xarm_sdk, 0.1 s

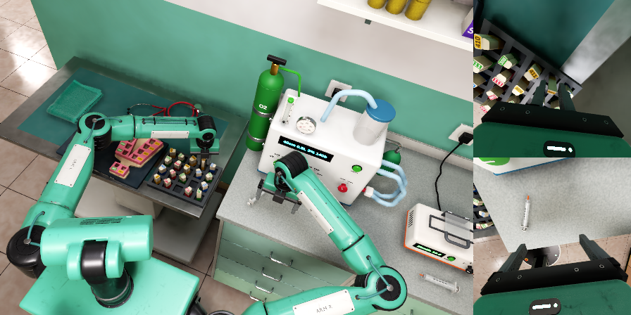R 512 -265 256, 0 0 -100, 0 -100 0, 110. L 688 62 58, -1 0 -100, 44 -90 0, 26. Camera -79 -243 1248, 57 13 -81, 36 -93 11
right.set_servo_cartesian([512.0, -265.1, 256.3, -180.0, 0.1, 0.0])
right.set_gripper_position(850)
left.set_servo_cartesian([687.7, 62.5, 58.0, -179.9, 0.4, 25.9])
left.set_gripper_position(202)

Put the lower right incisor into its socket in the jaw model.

right.set_servo_cartesian([512.2, -265.1, 256.4, -180.0, 0.1, 0.0])
left.set_servo_cartesian([688.2, 62.9, 57.9, -179.9, 0.4, 26.0])
